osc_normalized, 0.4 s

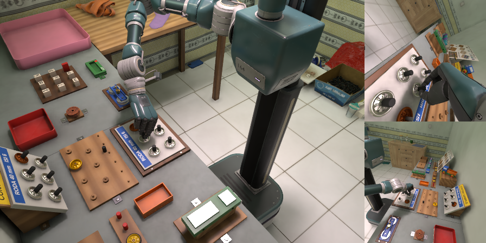R 445 -94 47, 34 11 -93, -14 99 7, 2, tips 15 34 124, 16 56 126, 6 45 63, -10 43 56, -22 42 50. Base. Camera 680 524 765, -37 -59 -71, -84 54 0

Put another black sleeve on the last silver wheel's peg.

[-0.001, 0.005, 0.006, 0.000, 0.000, 0.000, 0.90, -0.012, -0.079, 0.018, -0.011, 0.079, 0.019, 0.000, 0.000, 0.000, 0.000, 0.000, 0.000, 0.000, 0.000, 0.000, 0.000, 0.000, 0.000]
